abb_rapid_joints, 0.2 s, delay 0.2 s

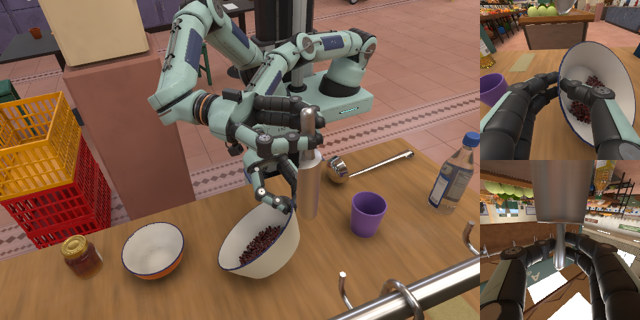R joints 31 28 5 70 -81 -74 1, 788 -419 394, 78 62 1, -62 78 -1, 9, tips 0 -17 176, 15 14 177, -15 16 177. L joints -72 90 -43 39 -53 56 166, 692 -402 129, 94 3 -35, 4 -100 2, 0, tips 0 10 175, 15 -8 177, -15 -10 177. Torso joints 390. Camera 1137 -629 683, -74 21 -64, 33 94 -9
T_ROB_R: MoveAbsJ [30.9,27.9,4.7,70.2,-80.7,-73.5,1.0], vmax, fine, tool0;
T_ROB_R: g_MoveTo 9.3;
T_ROB_R: Set_thumb [0.0,-16.7,175.7];
T_ROB_R: Set_index [15.2,14.0,176.6];
T_ROB_R: Set_middle [-15.2,16.3,176.6];
T_ROB_L: MoveAbsJ [-71.6,90.2,-43.3,39.3,-53.2,55.7,165.8], vmax, fine, tool0;
T_ROB_L: g_MoveTo 0.0;
T_ROB_L: Set_thumb [0.0,10.1,175.3];
T_ROB_L: Set_index [15.2,-8.3,177.0];
T_ROB_L: Set_middle [-15.2,-9.6,177.3];
Set_torso [390.5];

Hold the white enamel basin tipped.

T_ROB_R: MoveAbsJ [30.9,27.8,4.7,70.3,-80.6,-73.5,1.0], vmax, fine, tool0;
T_ROB_R: g_MoveTo 0.0;
T_ROB_R: Set_thumb [0.0,9.1,163.5];
T_ROB_R: Set_index [15.2,-8.1,166.6];
T_ROB_R: Set_middle [-15.2,-4.3,167.7];
T_ROB_L: MoveAbsJ [-69.1,84.7,-38.7,45.3,-48.8,48.3,170.1], vmax, fine, tool0;
T_ROB_L: g_MoveTo 0.4;
T_ROB_L: Set_thumb [0.0,-15.9,160.1];
T_ROB_L: Set_index [15.2,11.6,166.3];
T_ROB_L: Set_middle [-15.2,11.6,166.5];
